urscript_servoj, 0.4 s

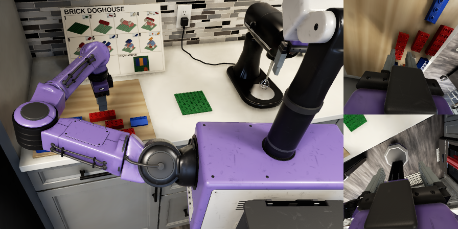R joints 170 35 48 110 5 -110 86, 361 -149 326, 0 0 -100, 0 -100 0, 94. L joints 136 79 42 101 -49 -105 -18, 464 448 79, 0 0 -100, -94 -35 1, 30. Torso joints 764. Base. Camera -325 270 795, 72 -7 -69, -4 -100 7
servoj([2.9595, 0.6179, 0.8380, 1.9206, 0.0795, -1.9229, 1.4971]) # right
rq_move(0) # right
servoj([2.3740, 1.3724, 0.7398, 1.7605, -0.8577, -1.8266, -0.3203]) # left
rq_move(172) # left
set_torso([0.764])
set_base([0.000, 0.000, 0.0000])

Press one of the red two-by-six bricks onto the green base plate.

servoj([2.3264, 1.3844, 0.7283, 1.7651, -0.9251, -1.7470, -0.4637]) # left
set_base([0.000, 0.000, -0.0002])
